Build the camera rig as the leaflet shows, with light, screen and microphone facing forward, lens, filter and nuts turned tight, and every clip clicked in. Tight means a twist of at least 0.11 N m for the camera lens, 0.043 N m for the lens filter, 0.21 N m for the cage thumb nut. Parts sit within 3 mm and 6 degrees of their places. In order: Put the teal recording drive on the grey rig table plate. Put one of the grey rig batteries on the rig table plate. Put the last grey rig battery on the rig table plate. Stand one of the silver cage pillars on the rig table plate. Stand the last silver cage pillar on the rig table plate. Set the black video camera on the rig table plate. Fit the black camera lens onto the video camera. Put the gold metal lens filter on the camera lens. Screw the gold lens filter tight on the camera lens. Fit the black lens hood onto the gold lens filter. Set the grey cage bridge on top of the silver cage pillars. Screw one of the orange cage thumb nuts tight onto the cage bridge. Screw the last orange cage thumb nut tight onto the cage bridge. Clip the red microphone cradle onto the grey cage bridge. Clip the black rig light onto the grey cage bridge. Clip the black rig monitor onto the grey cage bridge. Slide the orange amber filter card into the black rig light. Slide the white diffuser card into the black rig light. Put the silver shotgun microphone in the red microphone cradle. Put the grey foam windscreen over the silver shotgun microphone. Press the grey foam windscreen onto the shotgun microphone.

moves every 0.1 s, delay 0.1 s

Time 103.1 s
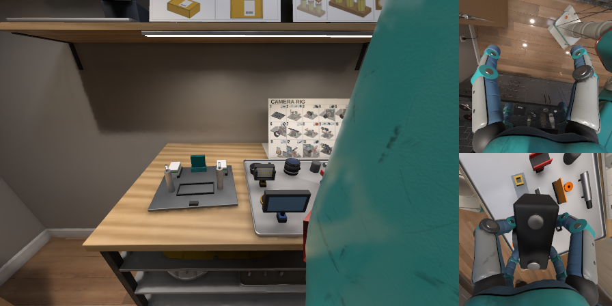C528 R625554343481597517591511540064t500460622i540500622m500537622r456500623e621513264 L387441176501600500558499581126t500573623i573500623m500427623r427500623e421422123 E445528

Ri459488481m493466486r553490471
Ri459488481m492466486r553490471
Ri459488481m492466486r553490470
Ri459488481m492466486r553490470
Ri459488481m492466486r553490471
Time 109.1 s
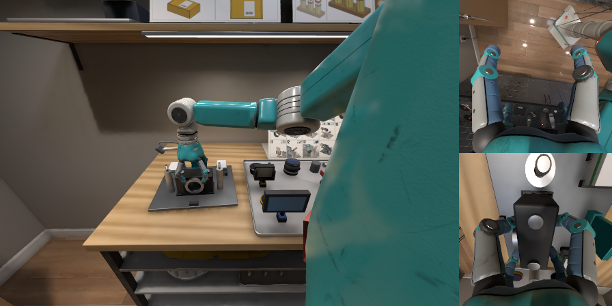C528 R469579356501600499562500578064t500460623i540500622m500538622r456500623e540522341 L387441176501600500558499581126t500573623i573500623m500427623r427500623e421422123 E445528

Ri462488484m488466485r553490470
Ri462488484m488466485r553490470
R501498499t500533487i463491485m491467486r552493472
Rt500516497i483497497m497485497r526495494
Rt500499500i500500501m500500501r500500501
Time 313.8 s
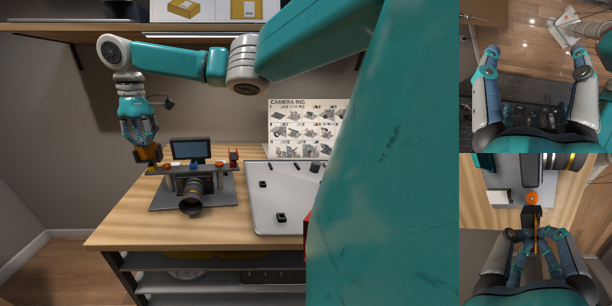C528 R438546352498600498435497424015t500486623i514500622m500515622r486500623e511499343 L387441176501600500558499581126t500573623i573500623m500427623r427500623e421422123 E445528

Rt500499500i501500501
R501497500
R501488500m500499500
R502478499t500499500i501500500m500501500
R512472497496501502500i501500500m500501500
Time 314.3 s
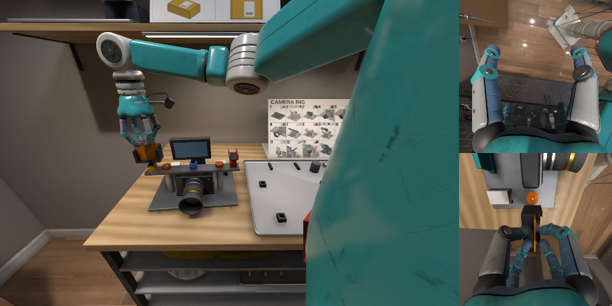C528 R438543352498600498435497424020t500483623i517500623m500517623r483500623e511497344 L387441176501600500558499581126t500573623i573500623m500427623r427500623e421422123 E445528

R524469496492502504500
R541471496490502505500e545492522
R555474495489502504500e559491523
R563479494490502503500
R565483495492502503500
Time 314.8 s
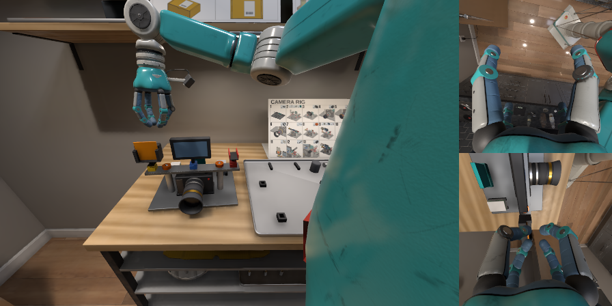C528 R457528350490598483433481428022t500482623i518500623m500518623r483500623e536494354 L387441176501600500558499581126t500573623i573500623m500427623r427500623e421422123 E445528

R567487496493501502500
R567490497494501502500
R567493498496501501500
R565496499497501500500
R556498499e556482484
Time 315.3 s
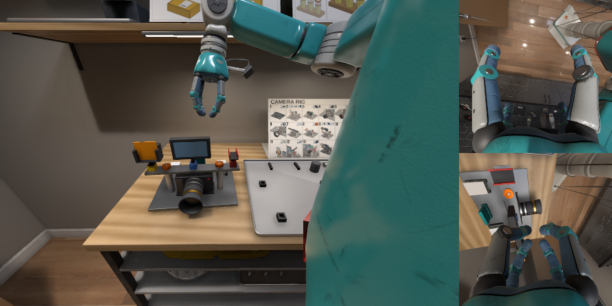C528 R492523348486596475432472432022t500482623i518500623m500518623r483500623e574487352 L387441176501600500558499581126t500573623i573500623m500427623r427500623e421422123 E445528

R548499500e548483482
R543501501e542477481
R541502501500501499500
R540502500
R544503501501500499500
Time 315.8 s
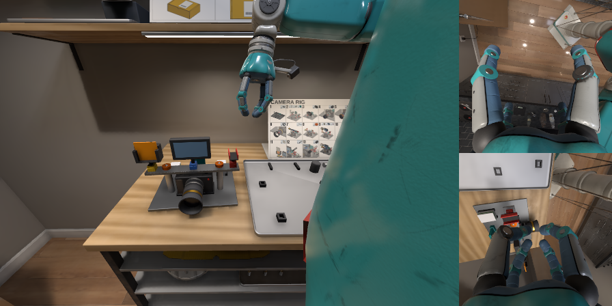C528 R517524348485596474431472433022t500482623i518500623m500518623r483500623e596479341 L387441176501600500558499581126t500573623i573500623m500427623r427500623e421422123 E445528

R554506503
R562508503502500498500
R565510503503501498500e538516457
R566513503503501498500e536506455
R566515504504500497500
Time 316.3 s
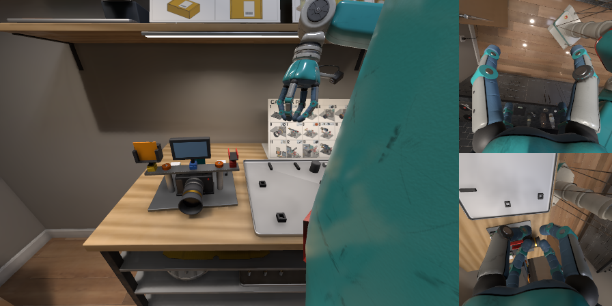C528 R548528350487597478430475433022t500482623i518500623m500518623r483500623e616489320 L387441176501600500558499581126t500573623i573500623m500427623r427500623e421422123 E445528

R565516505505500497500
R563518506505500497500
R563522506505500496500e514512461
R562525506506500496500e511512462
R559528506507500496500
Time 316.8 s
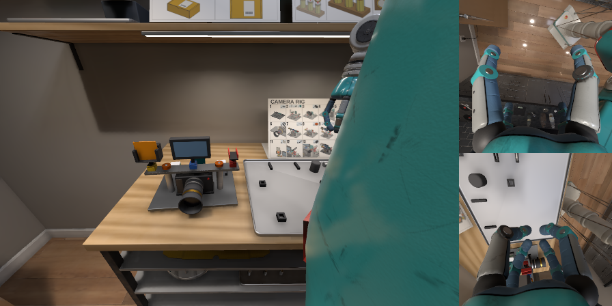C528 R583539353492599487429485431022t500482623i518500623m500518623r483500623e626495297 L387441176501600500558499581126t500573623i573500623m500427623r427500623e421422123 E445528

R556532506507500496500
R551538506507500496500e499522474
R543544505507500496500e494530479
R529545504506499497500e492527486
R515540503e493518494
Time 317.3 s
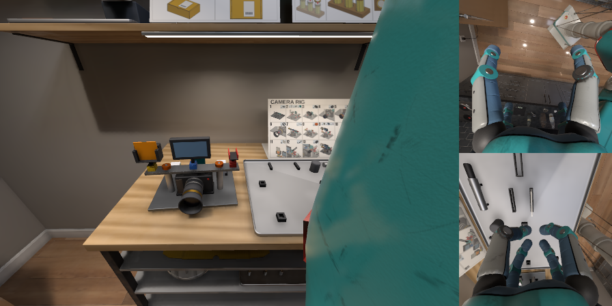C528 R611559355498600499428498430022t500482623i518500623m500518623r483500623e625505285 L387441176501600500558499581126t500573623i573500623m500427623r427500623e421422124 E445528

R504528501
R500512500
R499502500
hold
hold
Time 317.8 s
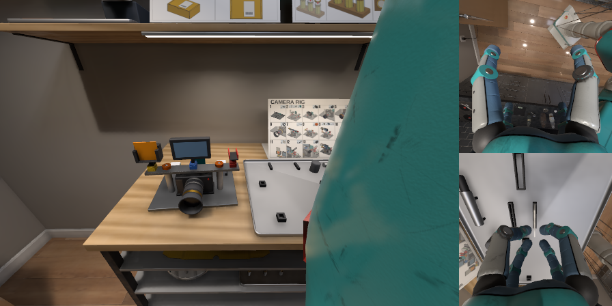C528 R613569356499600501429500430022t500482623i518500623m500518623r483500623e624508285 L387441176501600500558499581126t500573623i573500623m500427623r427500623e421422123 E445528

hold
hold
hold
R499499501
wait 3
R501511500t500502500i497500499m500497499r503500499
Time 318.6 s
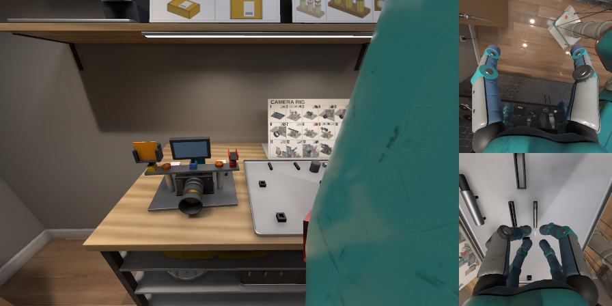C528 R612569356499600501429500430022t500482623i518500623m500518623r483500623e624508285 L387441176501600500558499581126t500573623i573500623m500427623r427500623e421422123 E445528

R501523501t500505497i491500496m500491496r509500496
R500527501t500502500i496500499m500496499r504500499
R500524500t500499501i502500501m500501501r498500501
R500515499r495500502
R500507499
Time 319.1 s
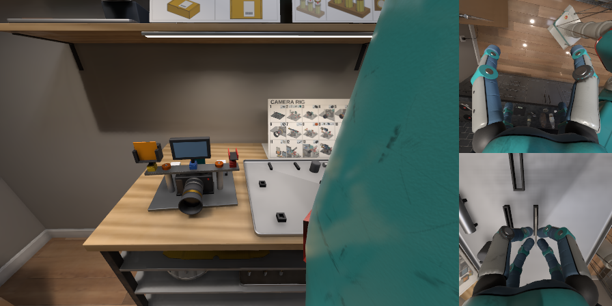C528 R613581357499600500429500430017t500484623i514500622m500514622r486500622e621513286 L387441176501600500558499581126t500573623i573500623m500427623r427500623e421422123 E445528

R500502500
hold
hold
Rt500506500i495500500m500495500r505500500
hold
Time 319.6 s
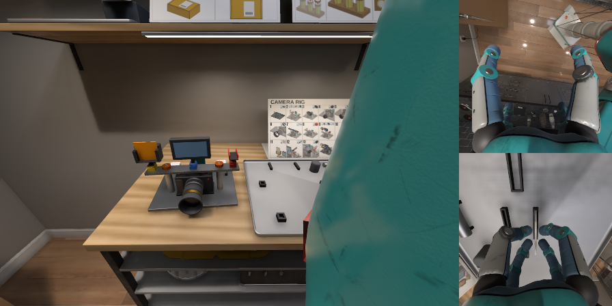C528 R612582357499600501429500430018t500484623i516500623m500516623r484500623e621514286 L387441176501600500558499581126t500573623i573500623m500427623r427500623e421422123 E445528

Rt500506500i495500500m500495500r505500500
Rt500506500i495500500m500495500r505500500
Rt500506500i495500500m500495500r505500500
Rt500503500i494500500m500494500r505500500
Rt500500499i500500499m500499499
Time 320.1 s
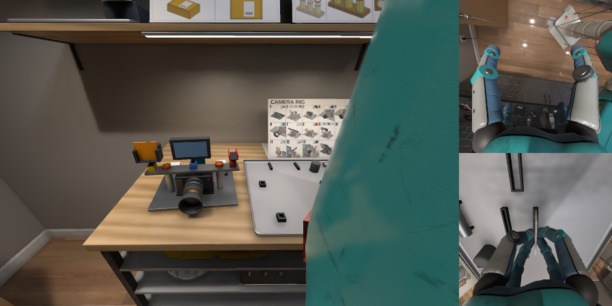C528 R613582357499600501429500430005t500491625i510500625m500510625r490500624e621514286 L387441176501600500558499581126t500573623i573500623m500427623r427500623e421422123 E445528

Rt500511493i486500491m500485491r514500491
Rt500520487i474500481m500474481r525500481
Rt500525481i467500473m500467472r532500472
Ri469500475r530500474
Rt500523483m500469474
hold
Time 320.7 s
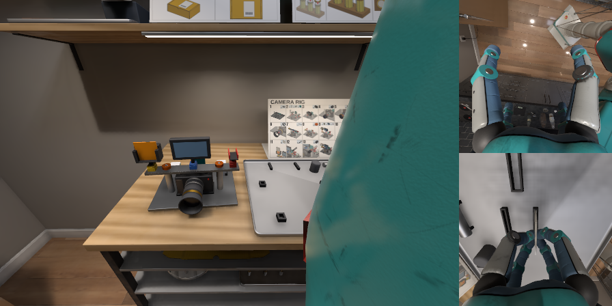C528 R612582357499600501429500430001t500494623i508500622m500508623r493500622e621514286 L387441176501600500558499581126t500573623i573500623m500427623r427500623e421422123 E445528

hold
R500488500
R499476500499500501500
R495465499498499503500
R488458499496498505500e506487504
R472455498494496507500
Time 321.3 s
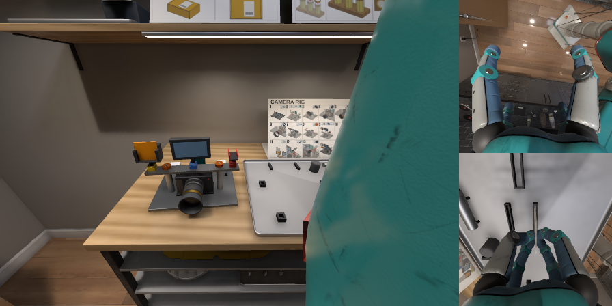C528 R611571356496600499429496429001t500494623i508500622m500508623r493500622e624508286 L387441176501600500558499581126t500573623i573500623m500427623r427500623e421422123 E445528

R455455497493495508500
R445460495493495508500
R441466495493496508500
R438470496495496507500e493496528
R436473496496497505500e493489533
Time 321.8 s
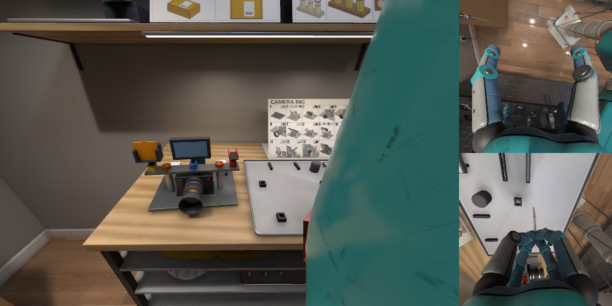C528 R584550354483598486437479425000t500495622i507500622m500507623r493500622e622505298 L387441176501600500558499581126t500573623i573500623m500427623r427500623e421422124 E445528

R435476496496498504500e490489536
R435478496497498504500e487483540
R434479496498498504500e483482542
R434481496498498503500
R433483497e466497546
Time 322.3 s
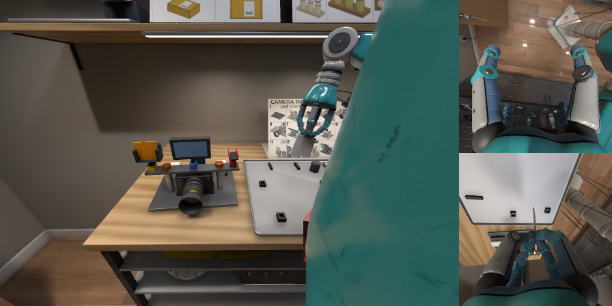C528 R548538352478595480442471424000t500495622i507500622m500507623r493500622e614497320 L387441176501600500558499581126t500573623i573500623m500427623r427500623e421422123 E445528

R433484498e461498545
R435486498e458491543
R438487498
R441488498501500500500
R442490499
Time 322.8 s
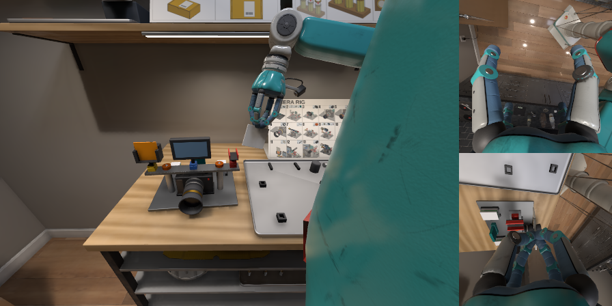C528 R513531351478595480443470423000t500494622i507500622m500507623r493500622e591492343 L387441176501600500558499581126t500573623i573500623m500427623r427500623e421422123 E445528

R442491499502500499500e442510526
R440492499503500498500e436512522
R436493499503501498500e432506518
R434493498503501498500e428506511
R432494498504501496500
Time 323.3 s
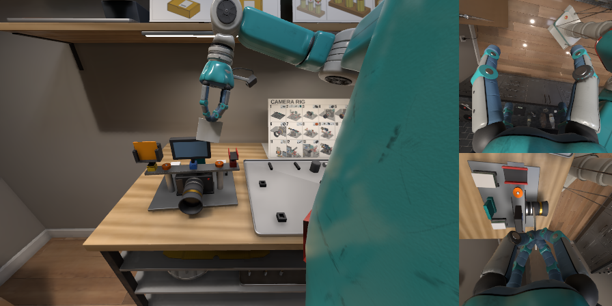C528 R480527351481597483442476423000t500494622i507500622m500507623r493500622e556496354 L387441176501600500558499581126t500573623i573500623m500427623r427500623e421422123 E445528

R432495499506502495500
R434498499507502494500e428485494
R437501499507503493500e431480488
R450505500507503494500
R465510499507503494500
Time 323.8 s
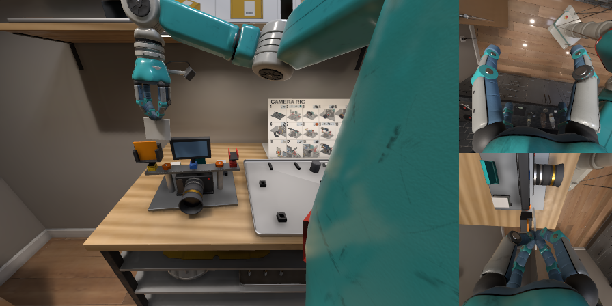C528 R445527350493600494437491423000t500494622i507500622m500507623r493500622e517490349 L387441176501600500558499581126t500573623i573500623m500427623r427500623e421422123 E445528

R482509500505502496500
R494504500
hold
hold
hold
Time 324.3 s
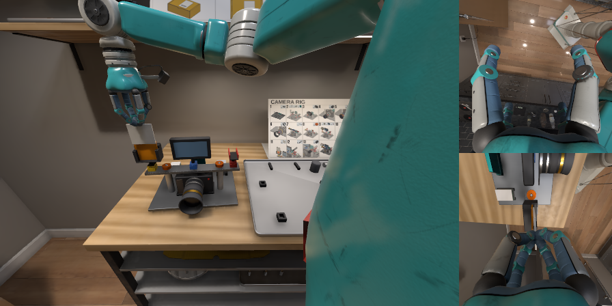C528 R438530351498600500435499424000t500494622i507500622m500507623r493500622e510489346 L387441176501600500558499581126t500573623i573500623m500427623r427500623e421422123 E445528

hold
hold
R501499499
hold
hold
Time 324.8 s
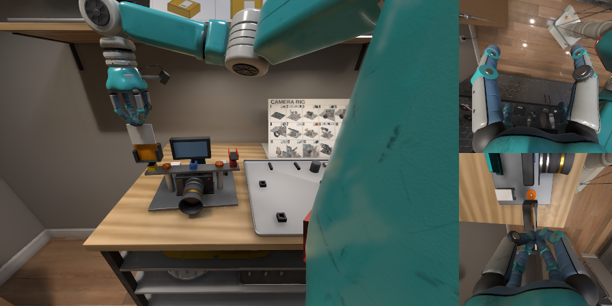C528 R438530350498600500435499424000t500494622i507500622m500507623r493500622e511490346 L387441176501600500558499581126t500573623i573500623m500427623r427500623e421422123 E445528

hold
R500500500499501499500
R499502500497502497500
R499503499497502496500
R500504499498502497500
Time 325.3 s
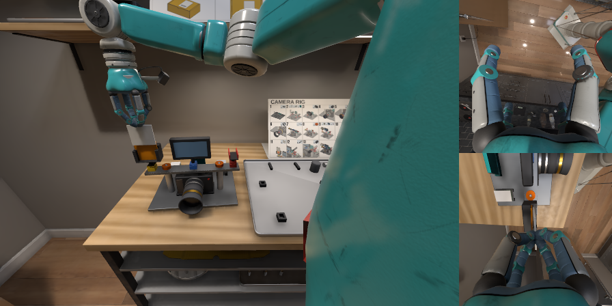C528 R438531350501600497433498425000t500494622i507500622m500507623r493500622e508489345 L387441176501600500558499581126t500573623i573500623m500427623r427500623e421422123 E445528

R501504499
R501505499
R501505500
R501504500
R500504499
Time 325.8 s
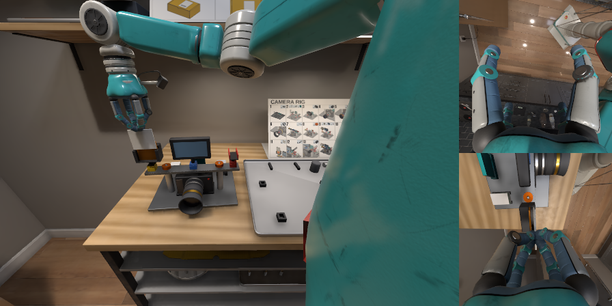C528 R438534350503600496432499426000t500494622i507500622m500507623r493500622e508491345 L387441176501600500558499581126t500573623i573500623m500427623r427500623e421422123 E445528

R500504499
R501498500
hold
hold
hold
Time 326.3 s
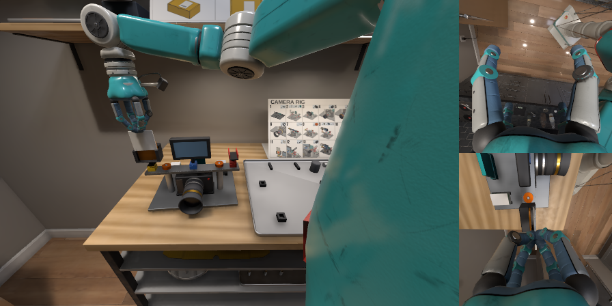C528 R438535350503600496432499426000t500494622i507500622m500507623r493500623e508491345 L387441176501600500558499581126t500573623i573500623m500427623r427500623e421422123 E445528

hold
R501499499
hold
R501499498
R501500496
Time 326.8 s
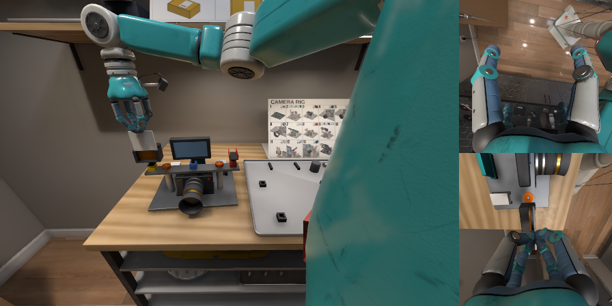C528 R438535350503600496432499426000t500494622i507500622m500507623r493500623e508491345 L387441176501600500558499581126t500573623i573500623m500427623r427500623e421422123 E445528

R501500500
R500500505
R500500502
R500500496
R501500498
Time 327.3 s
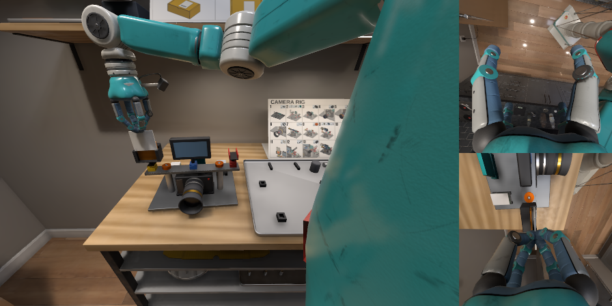C528 R437535350503600496432499426000t500494622i507500622m500507623r493500623e508491344 L387441176501600500558499581126t500573623i573500623m500427623r427500623e421422123 E445528

R502499502
hold
R501500499
hold
hold
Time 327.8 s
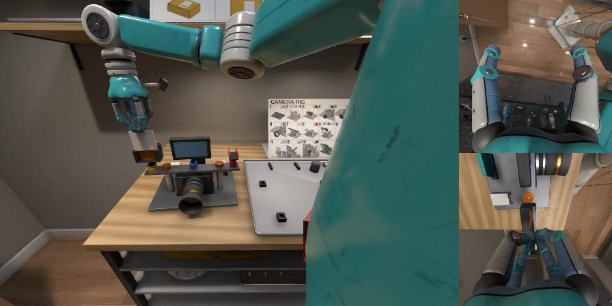C528 R438535350503600496432499426000t500494622i507500622m500507623r493500623e508491345 L387441176501600500558499581126t500573623i573500623m500427623r427500623e421422123 E445528

hold
R500501499
R500503500500499501500
R501504500
hold
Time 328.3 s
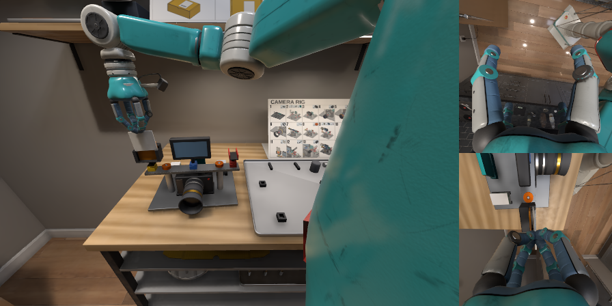C528 R437535350502600496433498426000t500495622i507500622m500507623r493500623e508491345 L387441176501600500558499581126t500573623i573500623m500427623r427500623e421422123 E445528

R501499500
hold
hold
hold
hold
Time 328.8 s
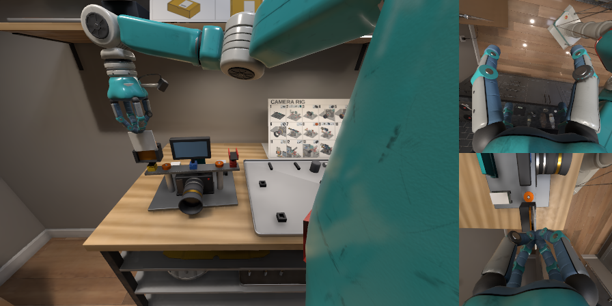C528 R437535350502600496433498426000t500495622i507500622m500507623r493500623e508491345 L387441176501600500558499581126t500573623i573500623m500427623r427500623e421422123 E445528

hold
R501495500500501500500
R501491499
R501492499
hold
